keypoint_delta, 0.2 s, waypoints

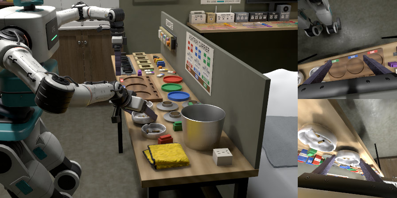R -24 568 1278, 40 64 66, -86 1 51, 96. L -150 477 1624, 0 100 0, -6 0 100, 128. Base. Camera 606, 0 36 93, 100 0 0

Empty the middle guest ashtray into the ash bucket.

R513469486503486503521503492 L500500500 B500500500
